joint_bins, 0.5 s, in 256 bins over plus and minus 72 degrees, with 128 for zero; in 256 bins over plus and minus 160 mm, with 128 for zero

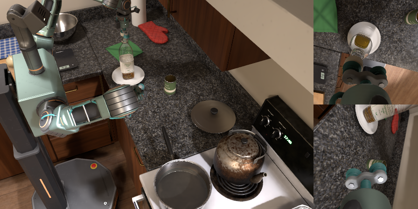R joints 136 34 33 132 0 14 26, 486 -73 164, 44 66 -61, 33 52 79, 40. L joints 154 17 33 97 55 -55 157, 516 230 303, 0 1 -100, 2 -100 -1, 0. Torso joints 711. Camera 142 -1113 1192, 27 64 -72, 92 -38 0

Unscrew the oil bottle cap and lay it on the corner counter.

128 127 129 128 128 129 129 255 128 128 128 128 128 128 128 0 128
